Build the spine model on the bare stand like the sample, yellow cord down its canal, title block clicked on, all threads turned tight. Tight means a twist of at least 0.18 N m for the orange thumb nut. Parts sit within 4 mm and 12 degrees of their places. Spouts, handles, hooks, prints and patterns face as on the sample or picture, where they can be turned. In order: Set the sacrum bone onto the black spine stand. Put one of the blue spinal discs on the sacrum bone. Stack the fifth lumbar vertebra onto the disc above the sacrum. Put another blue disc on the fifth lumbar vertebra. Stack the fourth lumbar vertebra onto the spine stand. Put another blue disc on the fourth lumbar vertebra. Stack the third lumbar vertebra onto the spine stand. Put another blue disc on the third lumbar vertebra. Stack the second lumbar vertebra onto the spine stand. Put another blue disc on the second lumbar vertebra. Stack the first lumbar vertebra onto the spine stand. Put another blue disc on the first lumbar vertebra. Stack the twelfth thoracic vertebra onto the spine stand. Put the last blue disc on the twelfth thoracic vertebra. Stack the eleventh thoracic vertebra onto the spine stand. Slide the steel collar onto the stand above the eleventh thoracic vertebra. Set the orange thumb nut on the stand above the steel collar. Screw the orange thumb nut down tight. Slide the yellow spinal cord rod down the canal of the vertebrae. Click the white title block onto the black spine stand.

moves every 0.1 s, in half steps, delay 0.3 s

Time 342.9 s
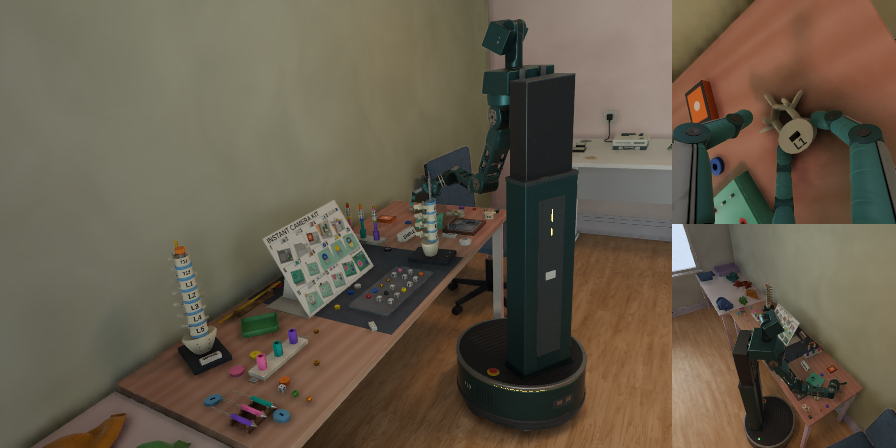C519 R582697854447584512585553502060t500450652i538522653m482510654e644653784

hold
R500478500
R498452499
R490424494500502500500
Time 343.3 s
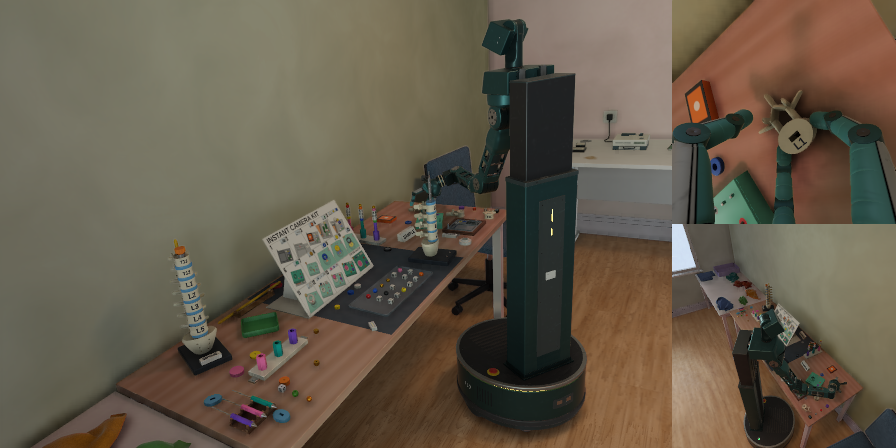C519 R582698854447584512585553502059t500450652i537522653m482510653e644653784

R479408485
R464400475503502500500
R452400467503504500500
R446404462503504500500
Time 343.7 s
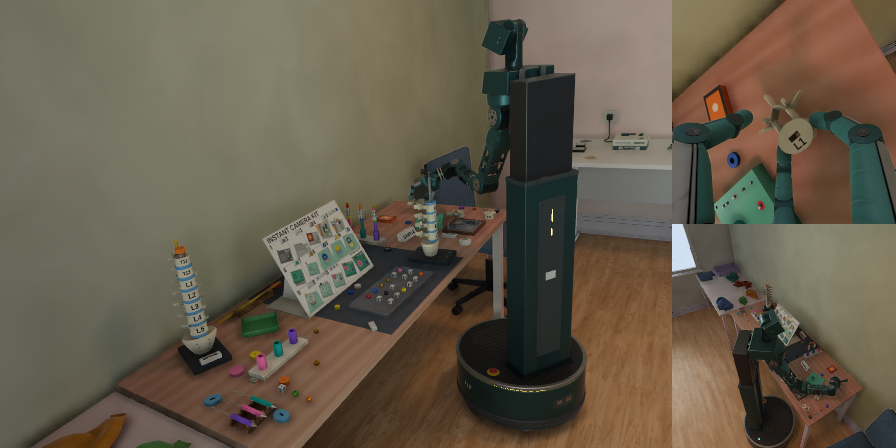C519 R581686853447584512585553501059t500450652i537522653m482510653e644654783

R444402461503504500500
R446404462503504500500
R444404461503504500500
R443404462503504500500
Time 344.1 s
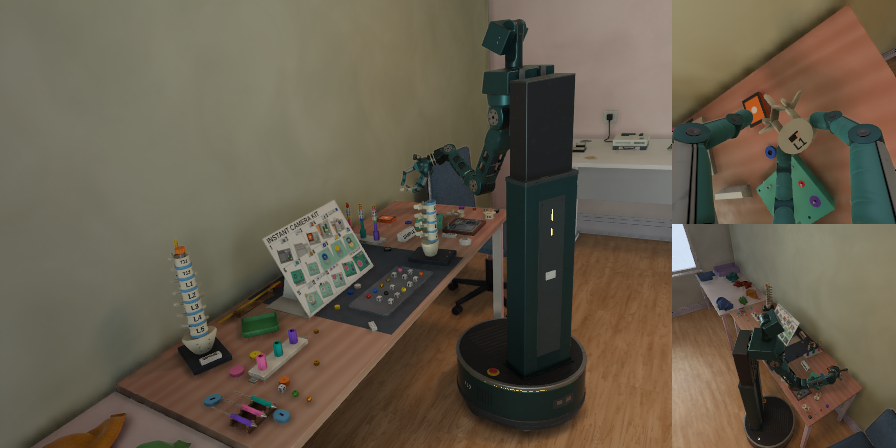C519 R571666846448584515585553500059t500450652i537522653m482510653e640654782

R443404462502504501500
R444404461502504501500
R444406461503504500500
R446406462503504500500
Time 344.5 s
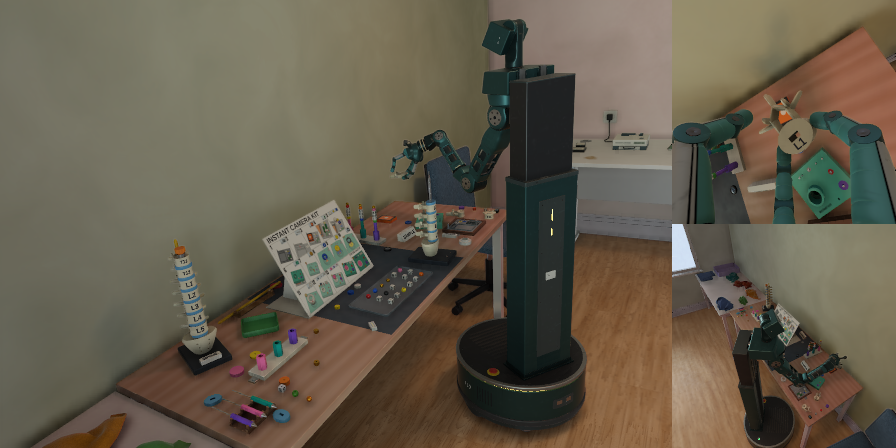C519 R561648839449584518585552499059t500450652i537522653m482510653e631651784

R444404461503504500500
R444404461503504500500
R443404462503504500500
R443402462503506500500
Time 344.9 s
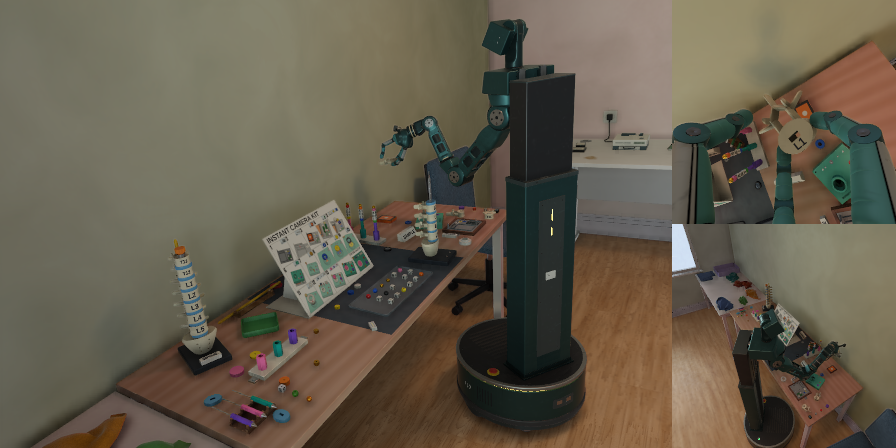C519 R548626831449584522585552497059t500450652i537522653m482510653e619643788

R446404462
R452414464503504500500
R461428469
R477456481502502501500
